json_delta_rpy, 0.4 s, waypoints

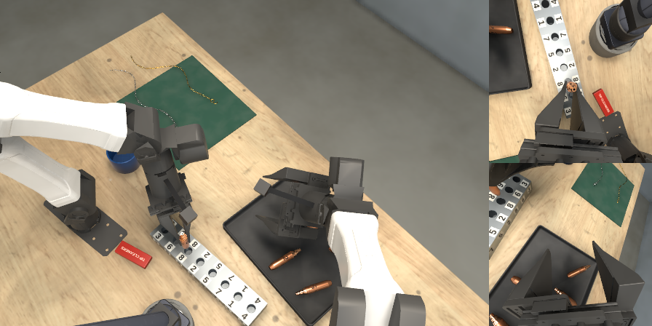R 295 -3 955, 6 70 -71, 80 39 45, 75. L 139 73 934, -24 -40 -89, -86 51 0, 14. Camera -37 -208 1759, 40 31 -86, 61 -79 0

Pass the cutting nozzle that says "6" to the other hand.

{"right": {"rotation": {"roll": -0.2, "pitch": -0.1, "yaw": -0.1}}, "left": {"position": {"x": 0.7, "y": -1.4, "z": -6.7}, "rotation": {"roll": 0.0, "pitch": -0.1, "yaw": 0.0}, "grip": 0.06}}
